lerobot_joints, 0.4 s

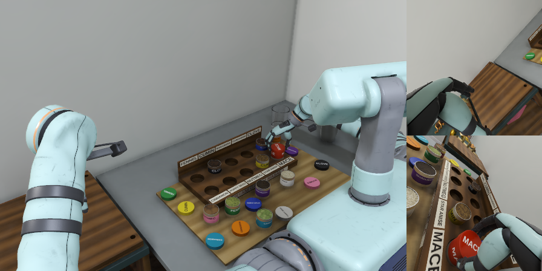R joints 41 63 -22 79 115 -83 -18, 550 -362 78, 0 0 -100, 62 78 0, 46, tips 12 10 104, 19 69 105, 3 69 105. L joints -4 100 52 109 135 -112 63, 373 418 384, 0 0 -100, -100 0 0, 81, tips 13 10 103, 18 -89 104, 3 -90 105. Torso joints 255. Base. Camera -175 517 810, 69 -50 -52, -60 -80 -2
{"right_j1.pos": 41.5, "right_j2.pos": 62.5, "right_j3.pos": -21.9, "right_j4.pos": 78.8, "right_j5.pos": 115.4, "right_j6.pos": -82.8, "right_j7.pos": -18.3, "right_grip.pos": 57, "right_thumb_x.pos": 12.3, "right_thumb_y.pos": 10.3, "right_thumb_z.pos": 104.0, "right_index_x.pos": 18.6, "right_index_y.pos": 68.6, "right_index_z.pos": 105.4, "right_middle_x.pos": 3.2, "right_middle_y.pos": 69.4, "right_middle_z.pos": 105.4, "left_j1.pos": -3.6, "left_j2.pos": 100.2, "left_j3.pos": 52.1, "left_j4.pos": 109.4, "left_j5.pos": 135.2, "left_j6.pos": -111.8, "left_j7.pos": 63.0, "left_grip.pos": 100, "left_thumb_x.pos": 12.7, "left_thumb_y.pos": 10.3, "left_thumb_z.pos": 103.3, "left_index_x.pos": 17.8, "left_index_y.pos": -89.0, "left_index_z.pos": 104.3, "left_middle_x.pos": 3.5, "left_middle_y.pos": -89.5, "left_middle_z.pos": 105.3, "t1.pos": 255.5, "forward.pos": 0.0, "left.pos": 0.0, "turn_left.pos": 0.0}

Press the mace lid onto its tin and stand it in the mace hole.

{"right_j1.pos": 40.6, "right_j2.pos": 61.5, "right_j3.pos": -22.0, "right_j4.pos": 78.2, "right_j5.pos": 114.4, "right_j6.pos": -81.7, "right_j7.pos": -19.5, "right_grip.pos": 42, "right_thumb_x.pos": 12.3, "right_thumb_y.pos": 9.1, "right_thumb_z.pos": 104.1, "right_index_x.pos": 18.6, "right_index_y.pos": 69.7, "right_index_z.pos": 105.4, "right_middle_x.pos": 3.3, "right_middle_y.pos": 70.4, "right_middle_z.pos": 105.4, "left_j1.pos": -3.6, "left_j2.pos": 100.3, "left_j3.pos": 52.0, "left_j4.pos": 109.4, "left_j5.pos": 135.2, "left_j6.pos": -111.7, "left_j7.pos": 63.0, "left_grip.pos": 100, "left_thumb_x.pos": 12.7, "left_thumb_y.pos": 10.3, "left_thumb_z.pos": 103.3, "left_index_x.pos": 17.8, "left_index_y.pos": -89.0, "left_index_z.pos": 104.3, "left_middle_x.pos": 3.5, "left_middle_y.pos": -89.5, "left_middle_z.pos": 105.3, "t1.pos": 255.5, "forward.pos": 0.0, "left.pos": 0.0, "turn_left.pos": 0.0}
